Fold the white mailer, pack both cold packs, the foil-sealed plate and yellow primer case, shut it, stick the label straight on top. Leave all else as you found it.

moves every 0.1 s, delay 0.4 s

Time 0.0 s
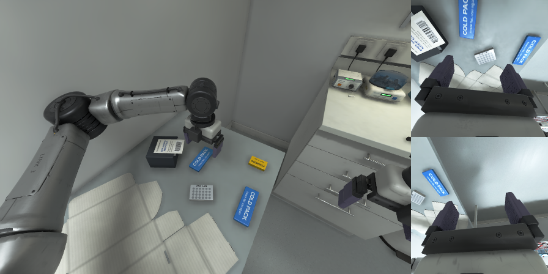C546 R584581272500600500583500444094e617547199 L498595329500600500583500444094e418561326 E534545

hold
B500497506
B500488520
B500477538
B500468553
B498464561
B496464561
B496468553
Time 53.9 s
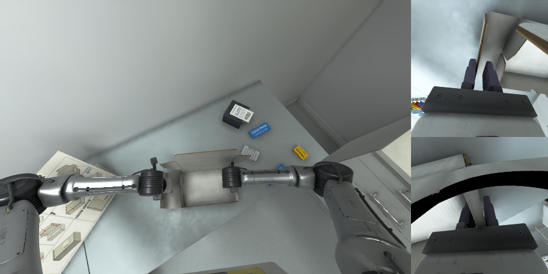C566 R534692271520598502597480509019e604627265 L455672263496600500600504509017e378604251 E494566

L486481498501500489500
L479490497501500484500
L476498497501500482497
L476503497502500481500
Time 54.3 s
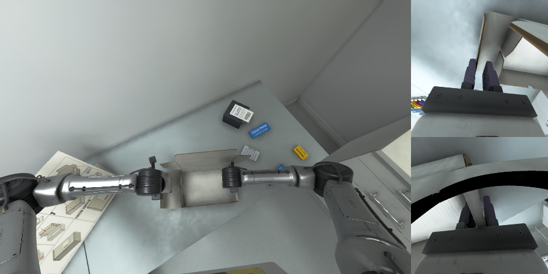C566 R534692271520598502597480509019e604627265 L455667263497600500600503509017e377602251 E494566

L478506498502500481497
L481513498502500481500
L486521499502500481500
L489527499502500481500
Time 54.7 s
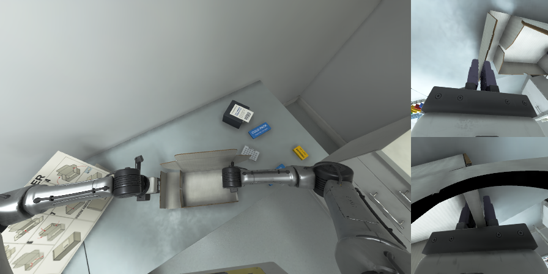C566 R534692271520598502597480509019e604627265 L447662262518598501598482509009e364595236 E494566

L490528499502500482500
L492523499502500485500
L494518500502500489500
L497510500501500494500e501502502
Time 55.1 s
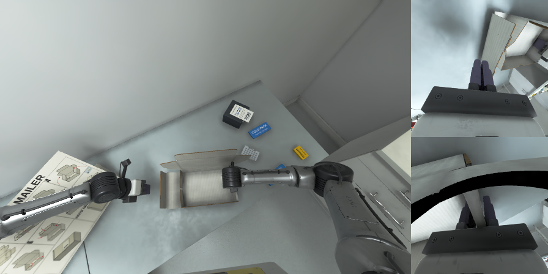C566 R534692271520598502597480509019e604627265 L439667261544590503589456508002e357590220 E494566

Le500500501
hold
hold
hold
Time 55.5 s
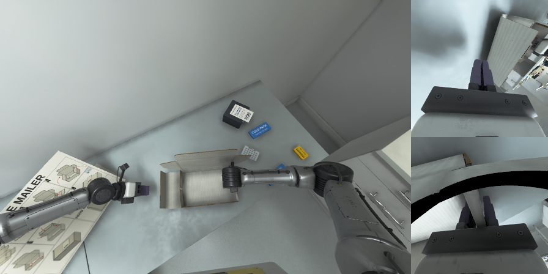C566 R534692271520598502597480509019e604627265 L436677261562578506578437507002e357592217 E494566

hold
L508509501500500498500
L516518501500500497500
L523524502500500497500
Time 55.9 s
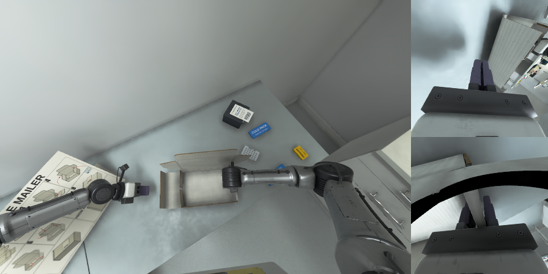C566 R534692271520598502597480509019e604627265 L435678261564577506576436507002e357592217 E494566

L525525502500500497505
L527520503501500497500
L526512502501500497518e512515517
L522499502500500497500
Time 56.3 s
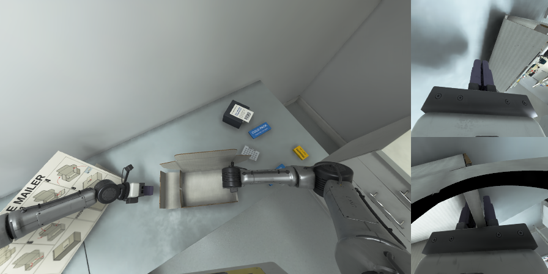C566 R534692271520598502597480509019e604627265 L441684262566575506574433507002e360598221 E494566

L519487502500500498524
L520482501500500498500
L522481502500500498514
L524482502
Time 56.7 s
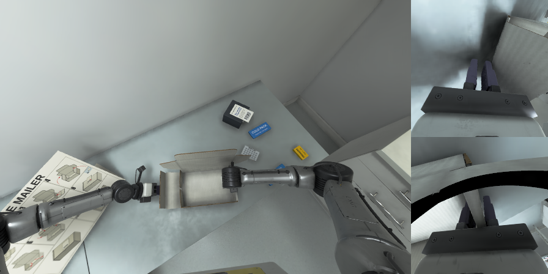C566 R534692271520598502597480509019e604627265 L451690262569572506572430506017e364604226 E494566

L526484502501500499508
L527487502
L526491502500500499507
L526495503
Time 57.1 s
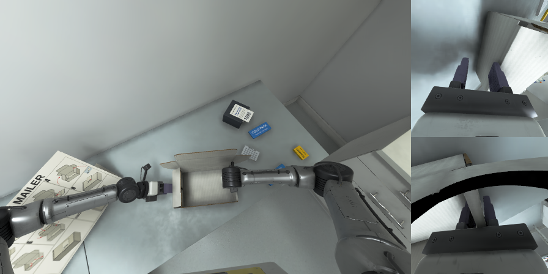C566 R534691271520598502598480509019e604627265 L461682264571570506570429507042e366604231 E494566

L525499502500500499511
L520506501500500503500
L514512501499500509496
L508513501498500513500
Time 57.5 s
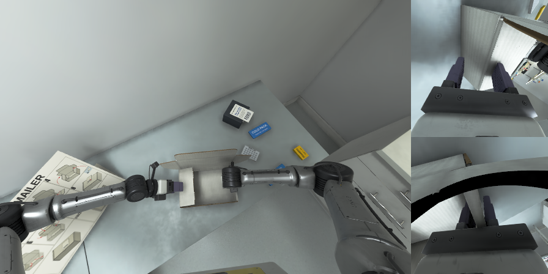C566 R534692271520598502598480509019e604627265 L470677264572569507569428506057e369608233 E494566

L505512500499500514500
L503512500499500514492
L503510500499500514492
L502509500498500513492e514505514
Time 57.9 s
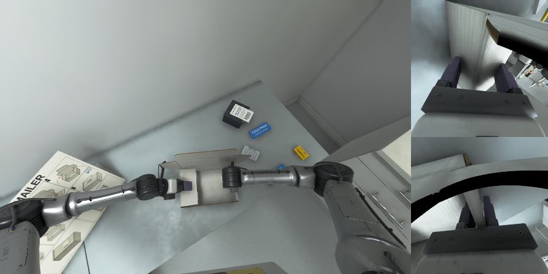C566 R534692271520598502598480509019e604627265 L477680265566575506575434507068e375615236 E494566

L502508499498500512492
L501508499499501512492
L501508499499501511492
L500507499499500510492
